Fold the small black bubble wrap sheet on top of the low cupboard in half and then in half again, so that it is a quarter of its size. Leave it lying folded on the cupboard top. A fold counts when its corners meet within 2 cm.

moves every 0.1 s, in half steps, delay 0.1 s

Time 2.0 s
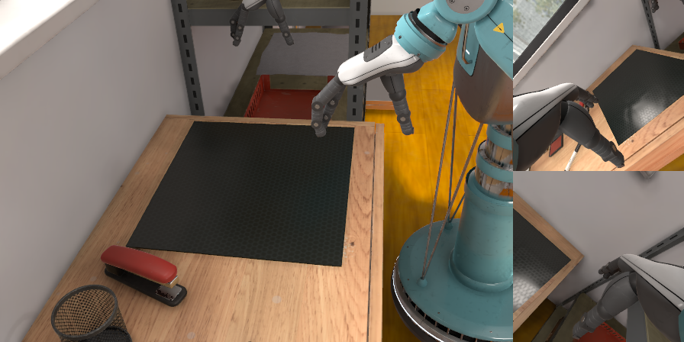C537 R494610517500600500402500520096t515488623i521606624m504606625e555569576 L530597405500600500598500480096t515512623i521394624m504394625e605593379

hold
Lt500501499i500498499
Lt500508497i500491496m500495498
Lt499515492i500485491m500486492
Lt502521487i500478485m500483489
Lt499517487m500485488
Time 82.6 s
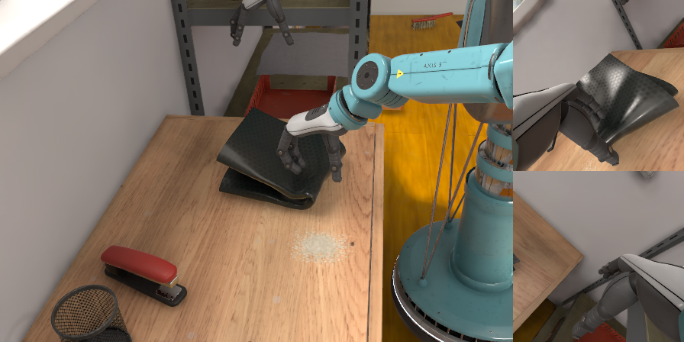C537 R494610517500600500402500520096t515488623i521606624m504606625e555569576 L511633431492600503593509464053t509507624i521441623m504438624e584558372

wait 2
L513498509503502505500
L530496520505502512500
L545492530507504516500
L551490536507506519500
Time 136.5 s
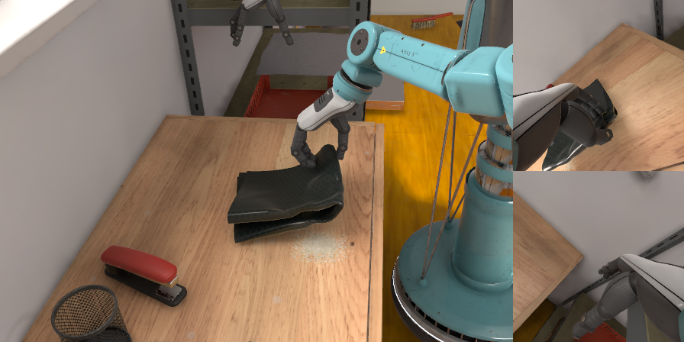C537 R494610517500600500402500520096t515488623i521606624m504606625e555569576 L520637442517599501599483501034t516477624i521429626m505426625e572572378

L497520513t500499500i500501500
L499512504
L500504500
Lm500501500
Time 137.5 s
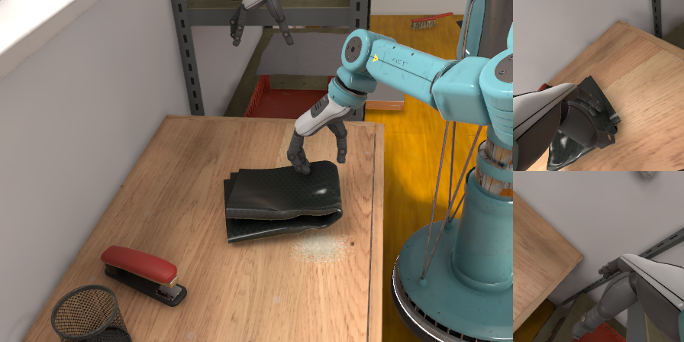C537 R494610517500600500402500520096t515488623i521606624m504606625e555569576 L520639443516599500599484501074t515496626i521408627m504407627e571574379

L503498500500502506500i500487497
hold
L504500501500502503500
L506500500500502503500i500497499
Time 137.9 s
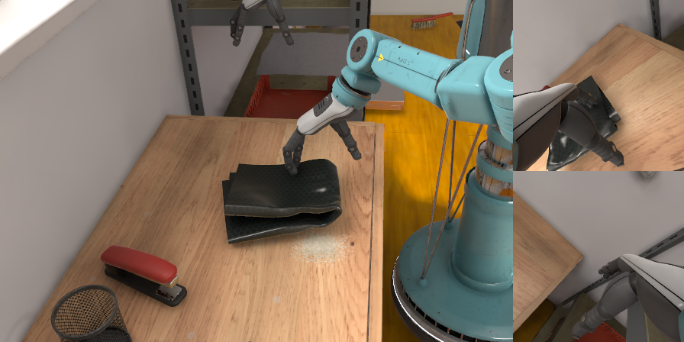C537 R494610517500600500402500520096t515488623i521606624m504606625e555569576 L520639443513599500599487499096t515512623i521398625m504394626e572574379

L506498500499502504500
L507498501500502506500
L507496501
L507492501500502503500
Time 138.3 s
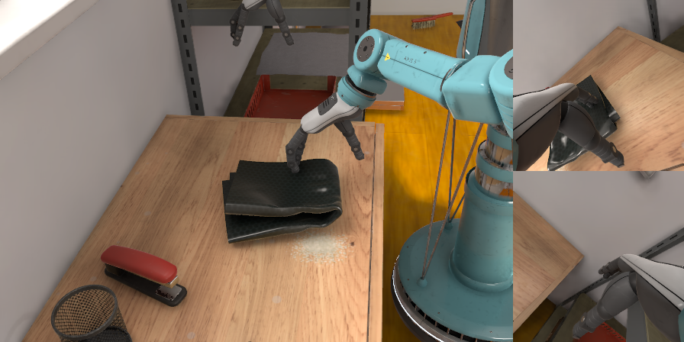C537 R494610517500600500402500520096t515488623i521606624m504606625e555569576 L521638443510600500599490498096t515512623i521395624m504394626e574573378

L507488501499508504500
L506486500500514506500
L501480493500516503500
L498472487500516503500
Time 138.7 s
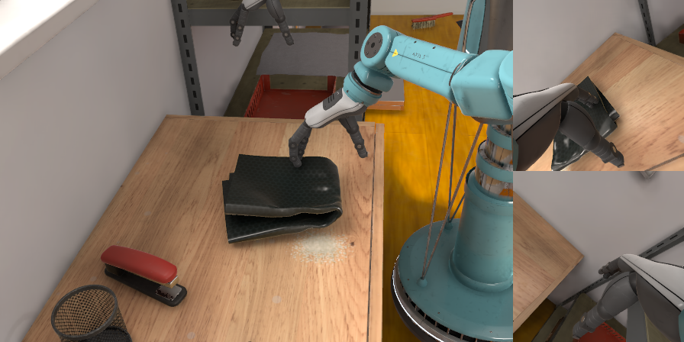C537 R494610517500600500402500520096t515488623i521606624m504606625e555569576 L522635443507600499599493490096t515512623i521395624m504394626e576570376

L495468485500516503500
L495466485502518501500
L495466485502518501500
L495468485500516503500
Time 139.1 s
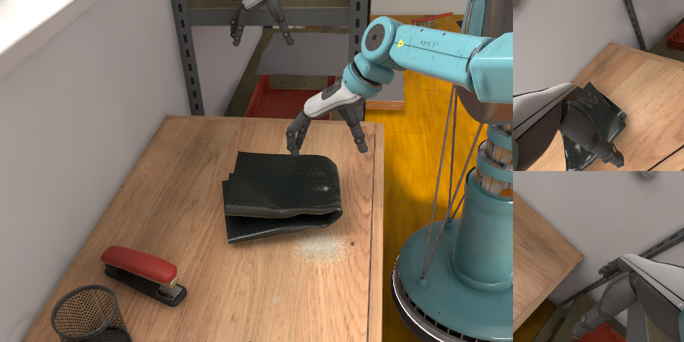C537 R494610517500600500402500520096t515488623i521606624m504606625e555569576 L521628440505600499597495477096t515512623i521395624m504394626e580562373

L496476486500516503500
L495484488502516501500
L497492492502510501500
L498496496
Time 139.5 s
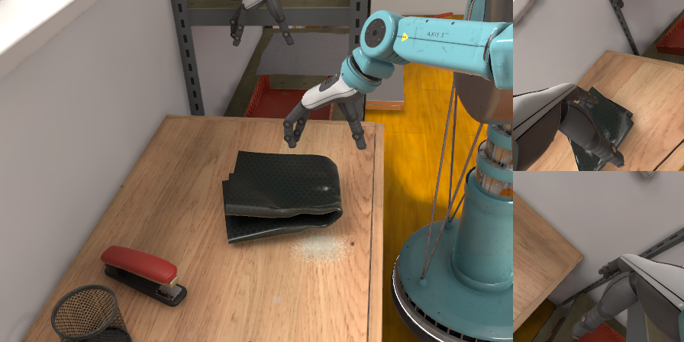C537 R494610517500600500402500520096t515488623i521606624m504606625e555569576 L520624437503600499594496467096t515512623i521395624m504394626e584558372

hold
hold
hold
L492500488500498500500
L482502474500494503500
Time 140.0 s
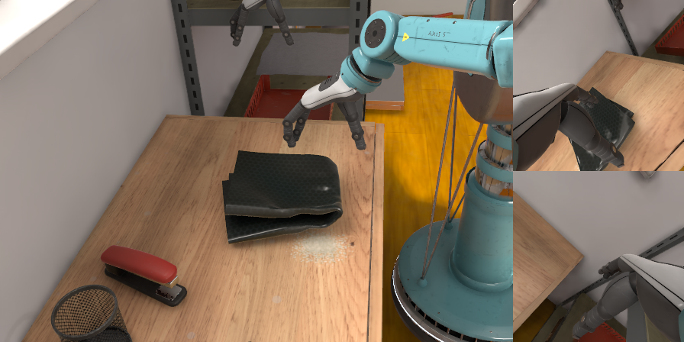C537 R494610517500600500402500520096t515488623i521606624m504606625e555569576 L520624436503600499595497468096t515512623i521395624m504394626e584557372

L476502464500492503500
L473504458500492503500
L470506458500492503500
L470508458500494503500
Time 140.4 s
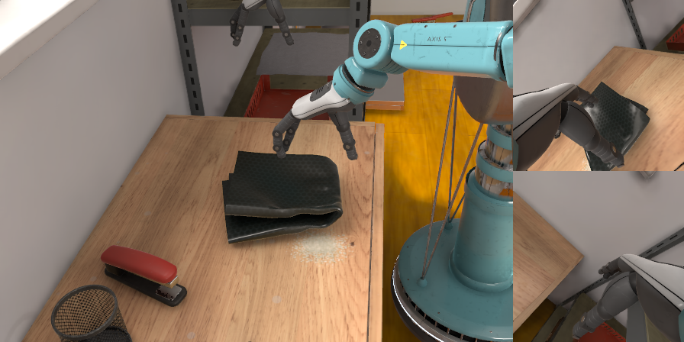C537 R494610517500600500402500520096t515488623i521606624m504606625e555569576 L514625428501600499596499473096t515512623i521395624m504394626e586555371

L468510460502496501500
L469512463502496501500
L470520467
L474530472
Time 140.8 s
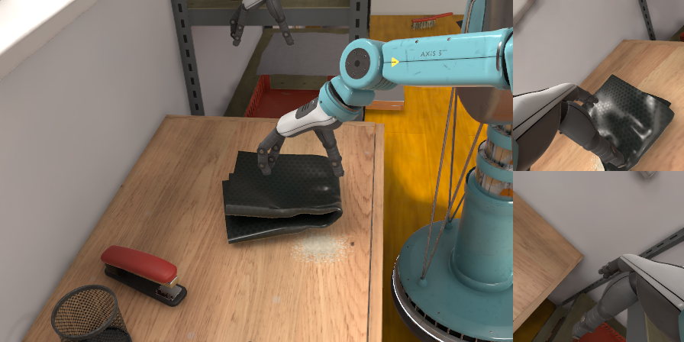C537 R494610517500600500402500520096t515488623i521606624m504606625e555569576 L507628420500600500597500476096t515512623i521395624m504394626e585556371

L482540482
L488546490
L494548495
L497548497
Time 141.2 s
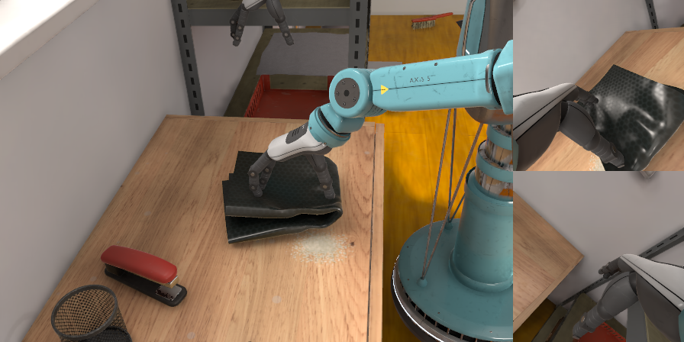C537 R494610517500600500402500520096t515488623i521606624m504606625e555569576 L504637417500600500597500476096t515512623i521395624m504394626e583560372

L500540500
L500530500
L500516500
L500506500
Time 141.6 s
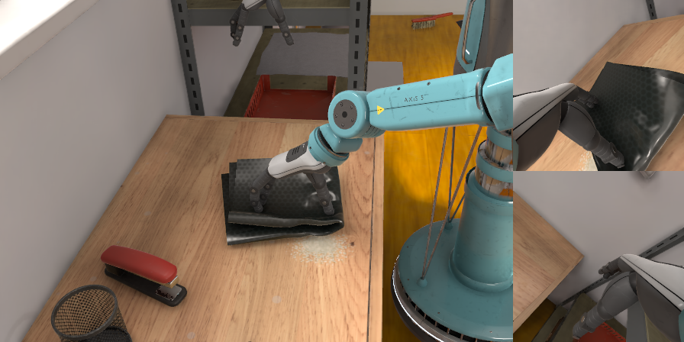C537 R494610517500600500402500520096t515488623i521606624m504606625e555569576 L504643417500600500597500476096t515512623i521395624m504394626e581564373

hold
Lt501500500
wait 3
L515500497m500500499
L532500493
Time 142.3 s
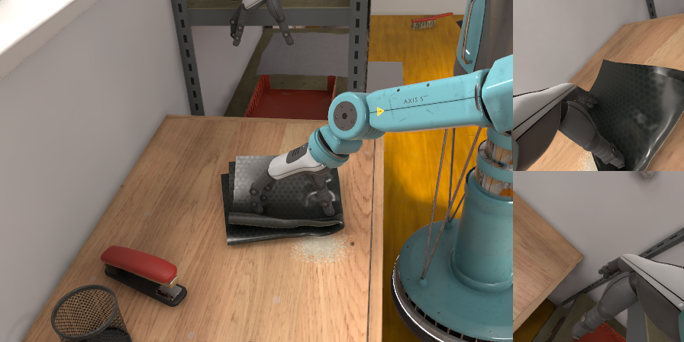C537 R494610517500600500402500520096t515488623i521606624m504606625e555569576 L505643417500600500597500476096t515512623i521395624m504394626e582563373

L545502491
L547502491
L547500491m500500501
L549500489
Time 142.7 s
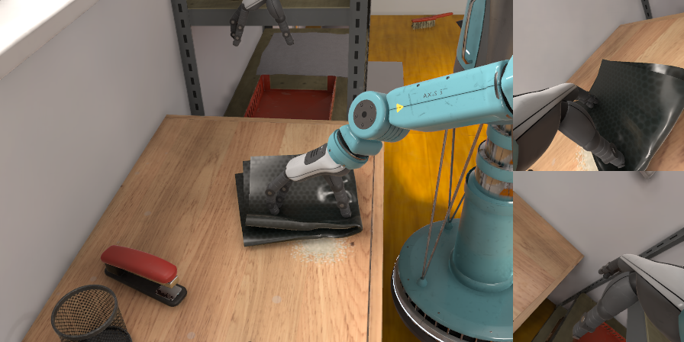C537 R494610517500600500402500520096t515488623i521606624m504606625e555569576 L515643415500600500597500476096t515512623i521395624m504393625e587556371

L549502489
L550502490t500500499
L549500492
L547502491t500500499e531478495
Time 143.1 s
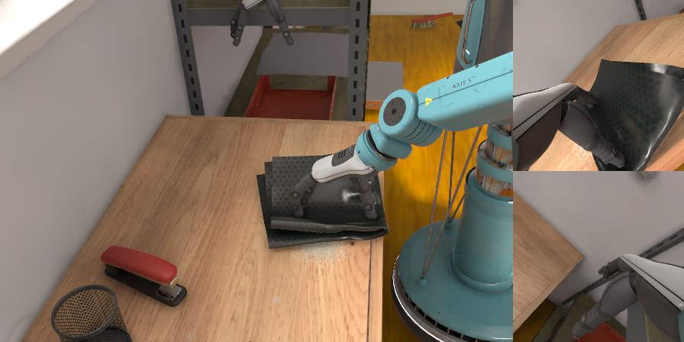C537 R494610517500600500402500520096t515488623i521606624m504606625e555569576 L524643413500600500597500476096t516512623i521395624m504393626e591549370

L549504489502500504500t500499500e531484498
L546506489502500510500t500498500e534488497
L538510490503500515500t500500501
L525512495504500520500
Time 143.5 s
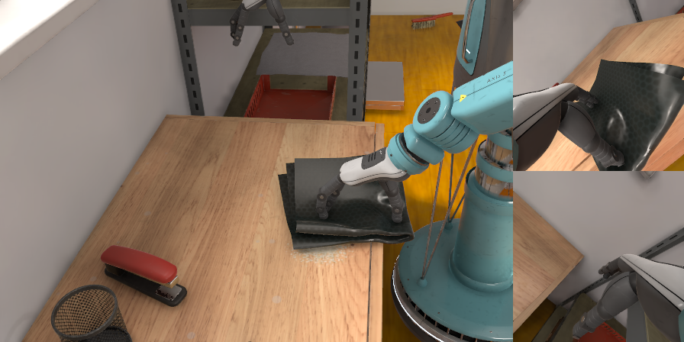C537 R494610517500600500402500520096t515488623i521606624m504606625e555569576 L534644411495600501597505476096t515510622i521395624m504393626e599547370

L515514497506500521500t500502500
L507514498505502522500
L503514497505502522500t500500499
L501514498506500524500t500499500m500500499
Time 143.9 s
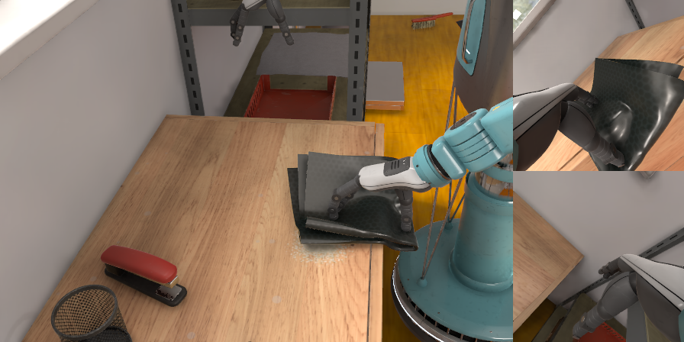C537 R494610517500600500402500520096t515488623i521606624m504606625e555569576 L536647411479598505595521476096t515512623i521395624m504394626e604551369

L502514501506500524500e490520499
L499514502506500524500t500498501e470516501
L499516502506500521500t501497501e459514502
L499514502506500521500t501496501e458518506
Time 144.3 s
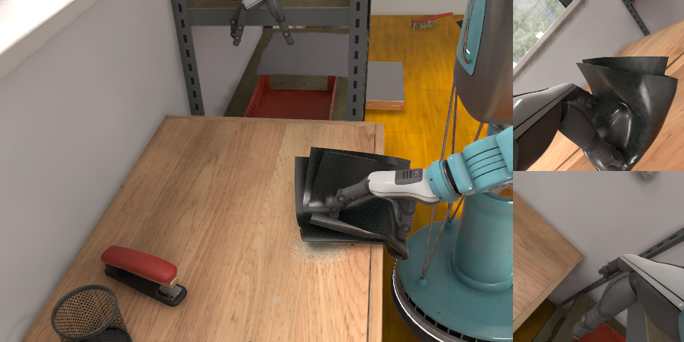C537 R494610517500600500402500520096t515488623i521606624m504606625e555569576 L535649411463593509590538477096t515511623i521395624m504394625e600555369

L499512502504500520500e462520504
L499510502504500517500t501497501m500500501e468520504
L497508500t501498500
L497504500t501499500i501499500
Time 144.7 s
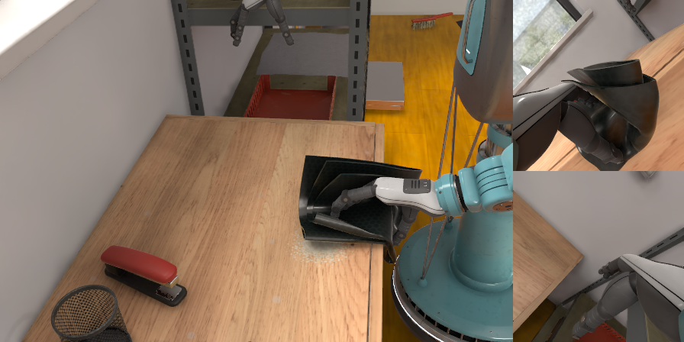C537 R494610517500600500402500520096t515488623i521606624m504606625e555569576 L535651411452587512584550479096t515508624i521395624m504393625e594558370

hold
Lt501500500
hold
hold
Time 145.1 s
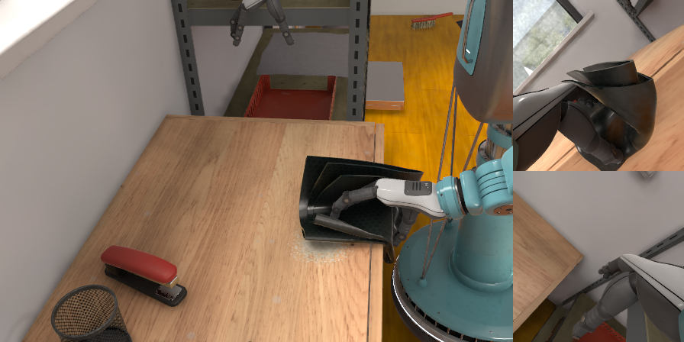C537 R494610517500600500402500520096t515488623i521606624m504606625e555569576 L535651411452587512584550479096t516509623i522394624m504393625e594558370

Lt501499500
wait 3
Lm500501499
hold
Li499500500
hold
hold
Li500501500
Lm500500501
hold
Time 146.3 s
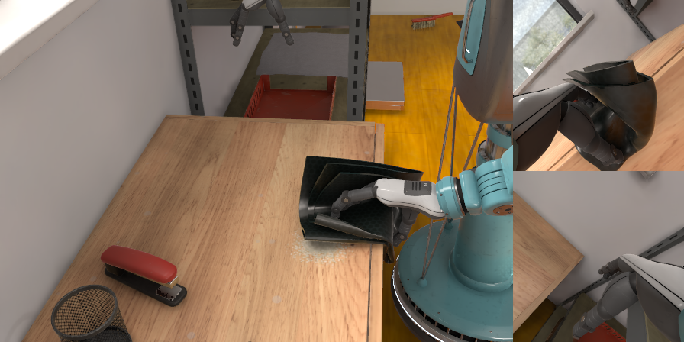C537 R494610517500600500402500520096t515488623i521606624m504606625e555569576 L535651411452587512584550479096t516509623i521394624m504394624e594558370

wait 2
Li501501500
Lm500499500
hold
Li500501500
Li500503501
Li500505502
Li500506502
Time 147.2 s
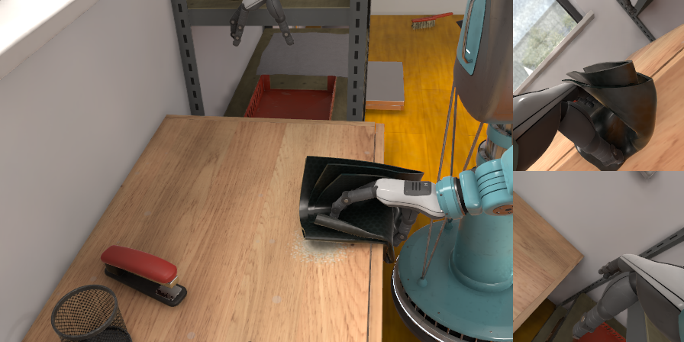C537 R494610517500600500402500520096t515488623i521606624m504606625e555569576 L535651411452587512584550479096t516509623i521396624m504393625e594558370

Li500507502
Li500507502
hold
Li500506501
hold
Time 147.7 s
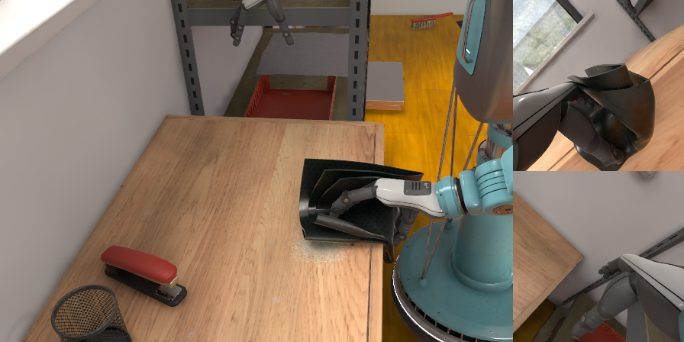C537 R494610517500600500402500520096t515488623i521606624m504606625e555569576 L535651411452587512584550479096t516509623i521402626m504393625e594558370

hold
hold
Li500505501
Lt500499500
Li500506501
hold
hold
Li499506501
Lt499498500
Li499507502
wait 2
L501500498498500490500i500506501m500501500
L501494498496500483500i501505501
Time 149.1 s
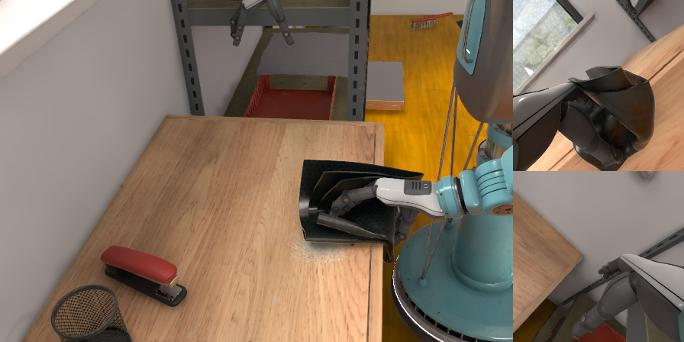C537 R494610517500600500402500520096t515488623i521606624m504606625e555569576 L535651411452587512584550479095t515508622i520404627m504393625e594558370

L501490498494500476500i501504500
L501490498494500474500i500503500e521472500
L501490498494500474500i500502500e520472498
L500488500494500474500t501499501
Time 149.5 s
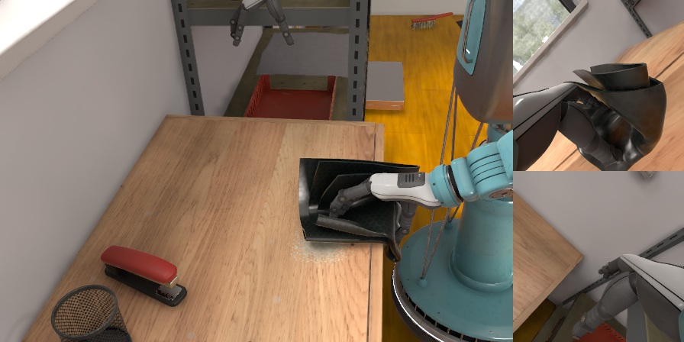C537 R494610517500600500402500520096t515488623i521606624m504606625e555569576 L536649411467594509591535477095t515508622i521404626m504394625e600552369

L497486500492500475500
L497488500492500475500t501499500
L494488500494500474500
L494486500495500475500
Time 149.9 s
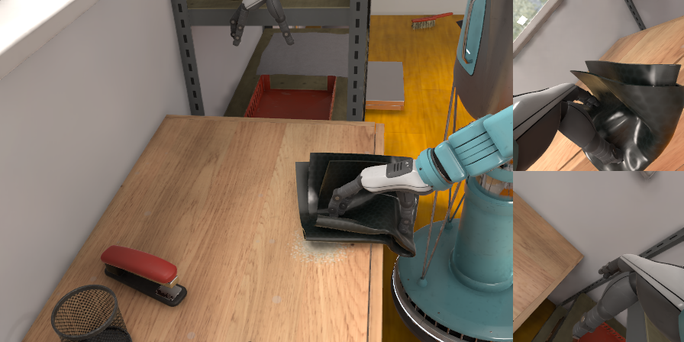C537 R494610517500600500402500520096t515488623i521606624m504606625e555569576 L536646411484599504596516476094t516508623i521404626m504394625e600547369

L490488502494500476500
L482488506494502476500t499501501
L468492510496504480500t499504501
L456494512498504487500t499504500
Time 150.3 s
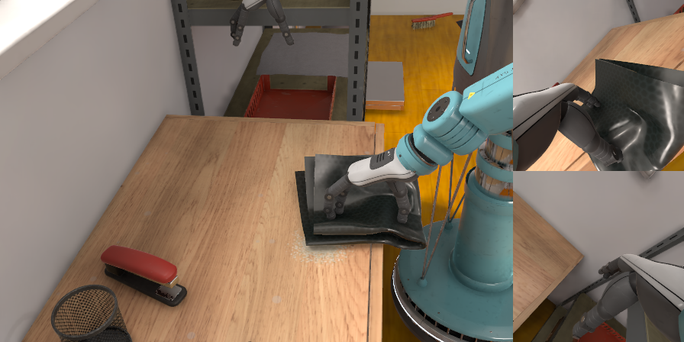C537 R494610517500600500402500520096t515488623i521606624m504606625e555569576 L533643411501600500597499474094t516508623i521405627m504394625e593544371

L451496514500504494500
L451498514t500501500m500499500
L451500514500504500500t500501500i500494499
L450500515499506502500i500490498
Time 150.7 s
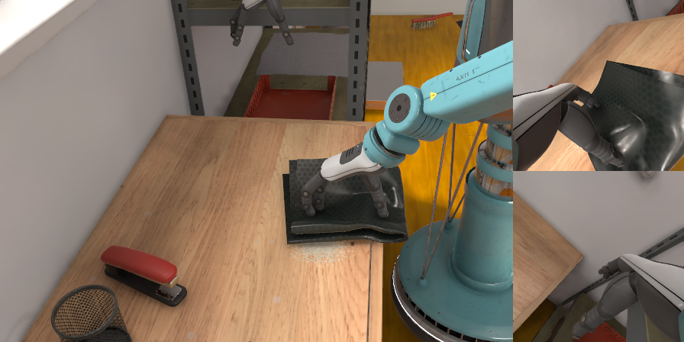C537 R494610517500600500402500520096t515488623i521606624m504606625e555569576 L524643414506600499596494472096t515512623i521405627m504394625e588550371

L452500517i500490498
L452500517500504500500
L452500517500506500500
L454500516500506500500
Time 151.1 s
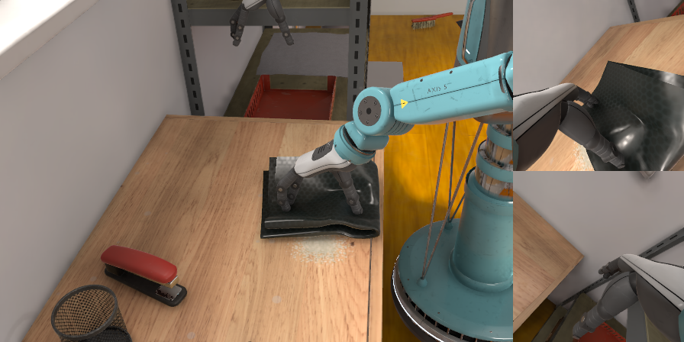C537 R494610517500600500402500520096t515488623i521606624m504606625e555569576 L513643418505600499595494468096t515512623i521396625m504394625e584560372

L463500516500504500500
L471500512
L484500507499502502500
hold
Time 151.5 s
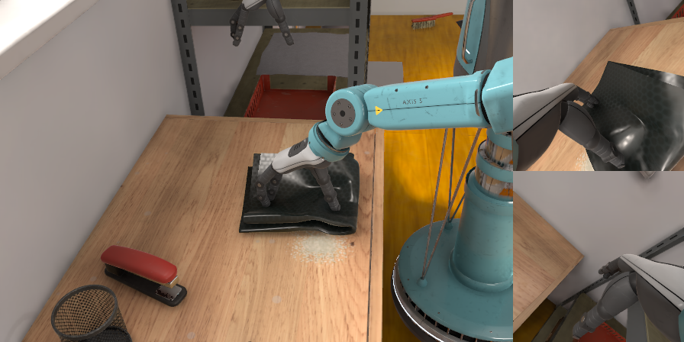C537 R494610517500600500402500520096t515488623i521606624m504606625e555569576 L506643421506600498594494466096t515512623i521396625m504394625e581567374

hold
hold
L488500505
L474500509
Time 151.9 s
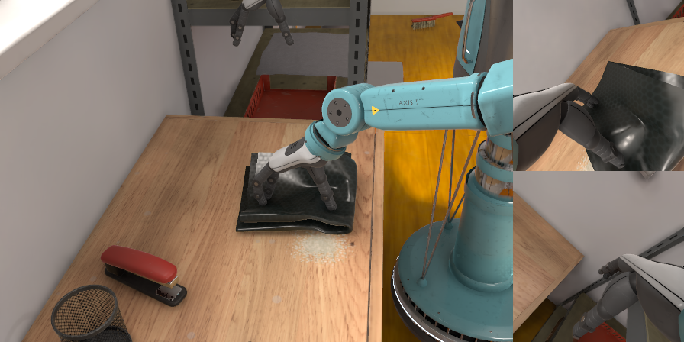C537 R494610517500600500402500520096t515488623i521606624m504606625e555569576 L505643421505600498594495465096t515512623i521396625m504393625e581568374

L468500512
L471496509
L481484507
L490472502
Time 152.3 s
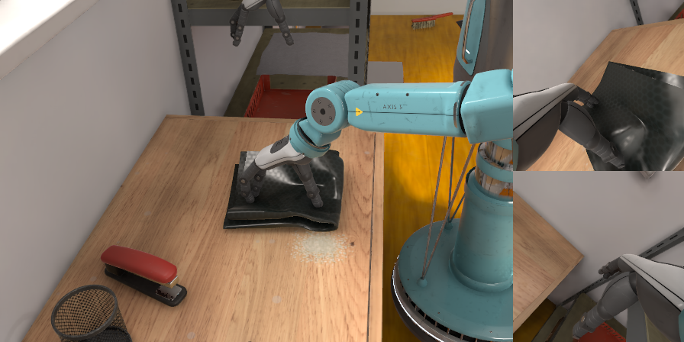C537 R494610517500600500402500520096t515488623i521606624m504606625e555569576 L499641423505600498594494465096t515512623i521396625m504393625e577573376

L497464500
L500464500
L501466498
L503464497502500501500
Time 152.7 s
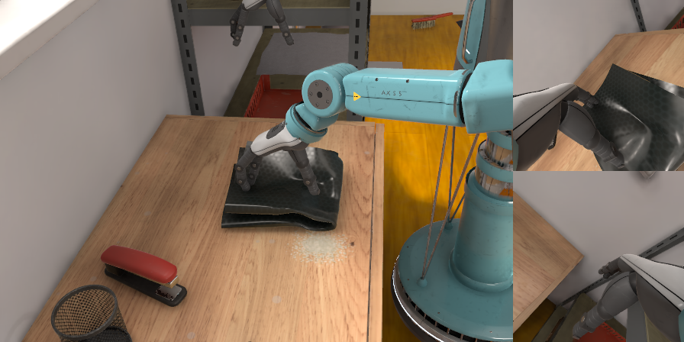C537 R494610517500600500402500520096t515488623i521606624m504606625e555569576 L499634423505600498594495465096t515512623i521396625m504393625e578569375

L505464497
L507466495502500501500
L508470494
L508474494
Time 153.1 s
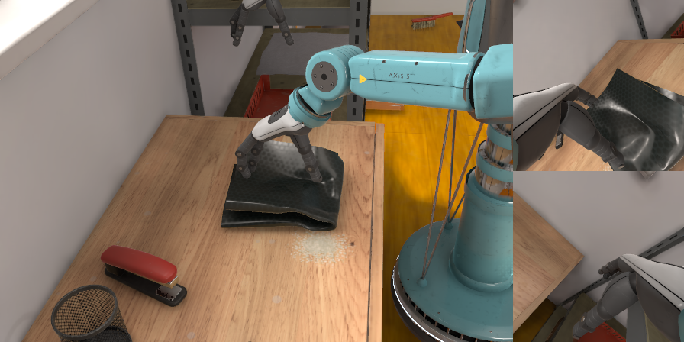C537 R494610517500600500402500520096t515488623i521606624m504606625e555569576 L500627422504600499594496465096t515512623i521396625m504393625e580564374

hold
hold
L500500500
hold
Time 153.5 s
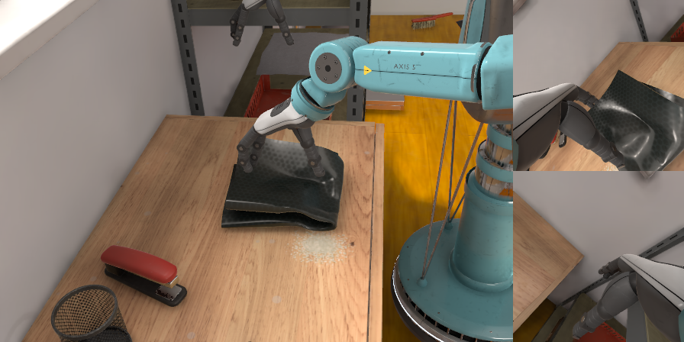C537 R494610517500600500402500520096t515488623i521606624m504606625e555569576 L501625422504600499594496465096t515512623i521396625m504393625e581563373

L502500501
L505500515500494503500
L514502530500488503500
L520504544502484501500
L521508549502482501500
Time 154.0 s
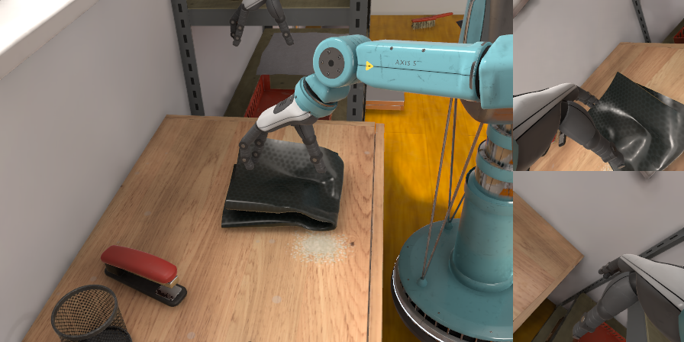C537 R494610517500600500402500520096t515488623i521606624m504606625e555569576 L503625426503600499596497471096t515512623i521396625m504393625e580564374

L521516547500480503500
L517526541500480503500
L514538530500486503500
L509548521500490503500
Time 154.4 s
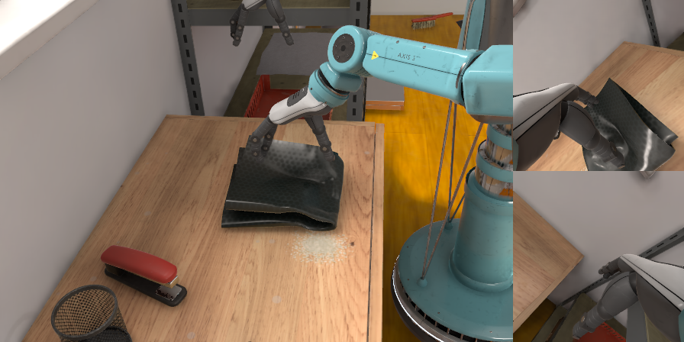C537 R494610517500600500402500520096t515488623i521606624m504606625e555569576 L507629435501600500599499484096t515512623i521396625m504393625e578572376

L507552511
L505552504
L502544501
L501534498
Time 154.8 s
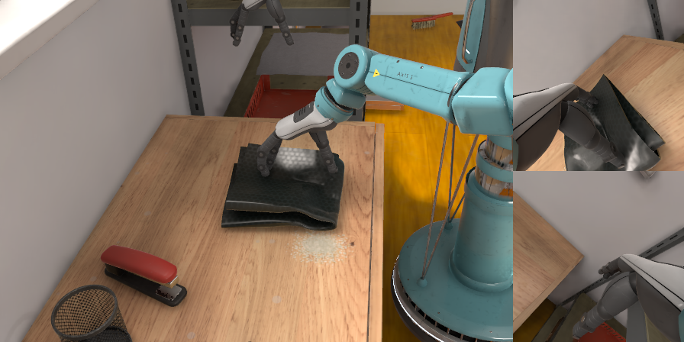C537 R494610517500600500402500520096t515488623i521606624m504606625e555569576 L508640437500600500599500487096t515512623i521396625m504393625e577578378

L512518492
L523506483
L531500476
L538500474
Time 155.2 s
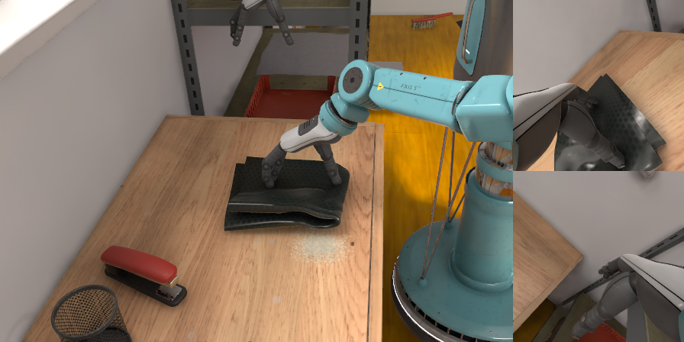C537 R494610517500600500402500520096t515488623i521606624m504606625e555569576 L511643435500600500599500487096t515512623i521396625m504393625e580574376

L540502471
L542502470
L539500470
L539500470
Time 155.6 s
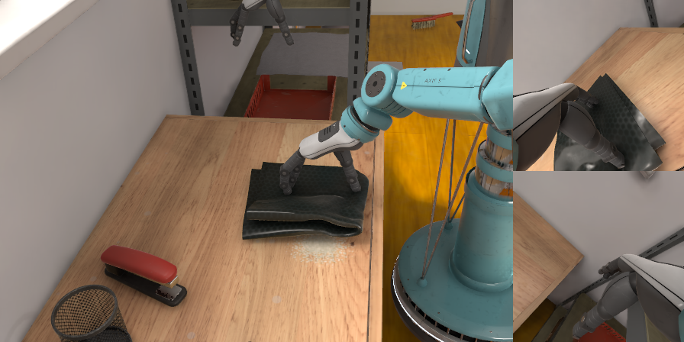C537 R494610517500600500402500520096t515488623i521606624m504606625e555569576 L520643428500600500599500487096t515512623i521396625m504393625e584562372

L540502471
L540502471
L542500473
L542500473
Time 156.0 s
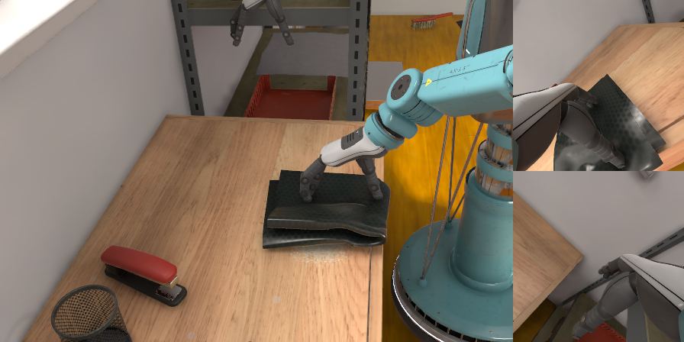C537 R494610517500600500402500520096t515488623i521606624m504606625e555569576 L528643423500600500599500487096t515512623i521396625m504393625e586550371

L541502474500500503500
L539506476500500506500
L534510482501500511500
L526512488503500518500
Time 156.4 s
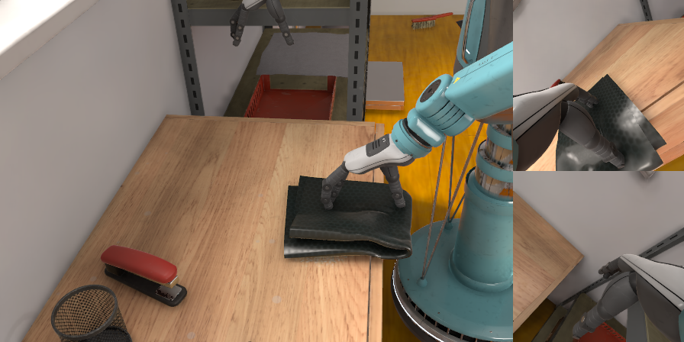C537 R494610517500600500402500520096t515488623i521606624m504606625e555569576 L536644418497600500599503487096t515512623i521396625m504393625e589544371

L515512495503500524500
L507514498503500524500
L503514500502500523500
L500512500502500523500
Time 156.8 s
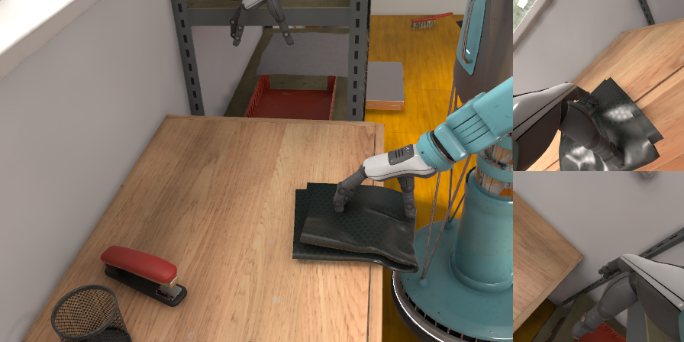C537 R494610517500600500402500520096t515488623i521606624m504606625e555569576 L539646417481598503597519487096t515512623i521396625m504393625e590548371

L500510500502500520500m500501500
L500508500503500515500
L499506502
hold
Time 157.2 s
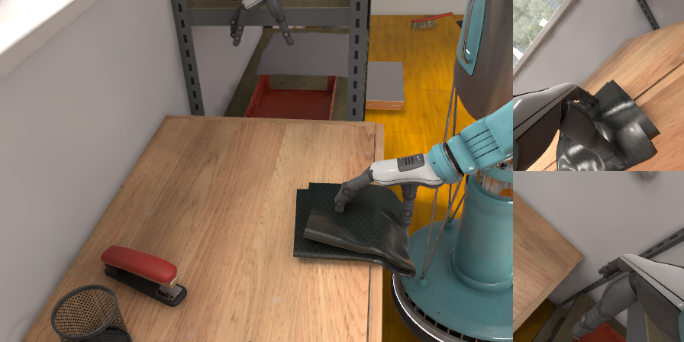C537 R494610517500600500402500520096t515488623i521606624m504606625e555569576 L538648417468595504594532488096t515513623i521396625m504394625e590553370

hold
hold
L500504500500500506500
L500508500501500514500
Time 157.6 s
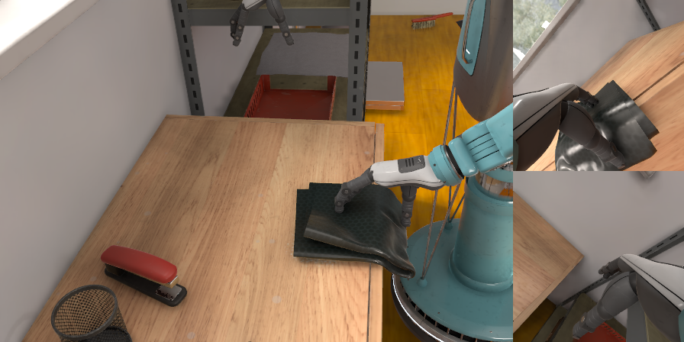C537 R494610517500600500402500520096t515488623i521606624m504606625e555569576 L538648417467594505593534488096t515513623i521396625m504394625e590553370

L500510500503500518500
L498510499503500518500
L500512500502500520500t500499500
L500512500502500520500
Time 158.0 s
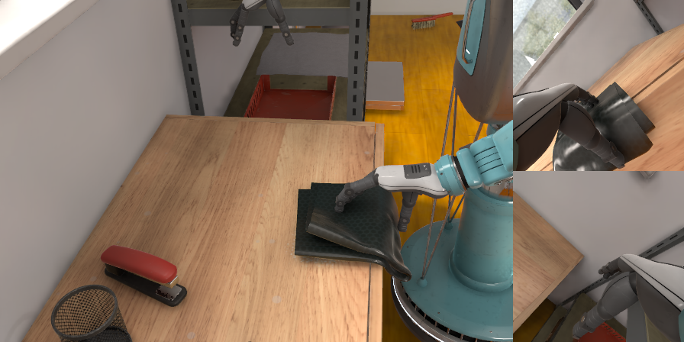C537 R494610517500600500402500520096t515488623i521606624m504606625e555569576 L538650417454589506588546489096t515512623i521396625m504394625e589560371

L499510502503500515500
L497508500501500511500
hold
L500502500500500503500i500498499
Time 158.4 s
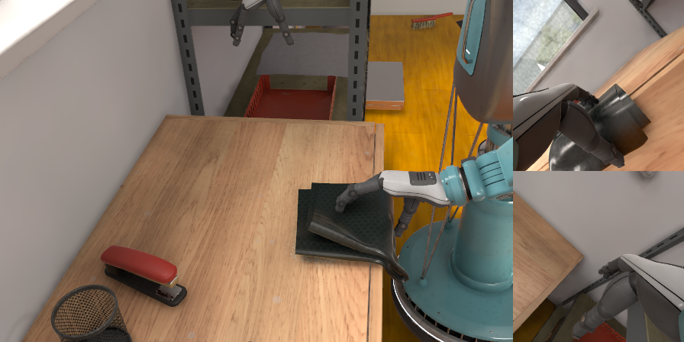C537 R494610517500600500402500520096t515488623i521606624m504606625e555569576 L537652417446584507583554489096t515512623i521396625m504394625e589565371

hold
hold
Li501496499
hold
Li501495498
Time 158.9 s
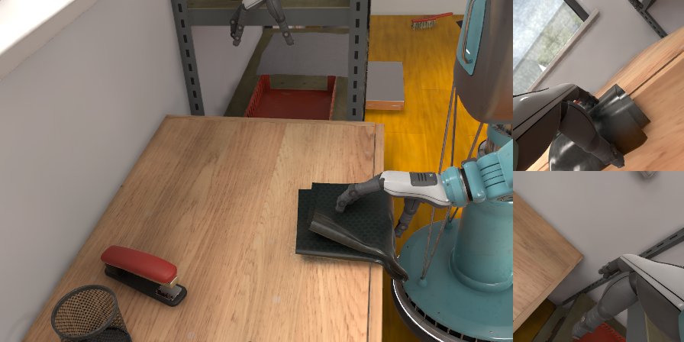C537 R494610517500600500402500520096t515488623i521606624m504606625e555569576 L537652417446584507583554489096t515512623i522395624m504394625e589565371

Lt501499500i500498499
Lt501498500i500499500
hold
Lt500498500
Lt500497500
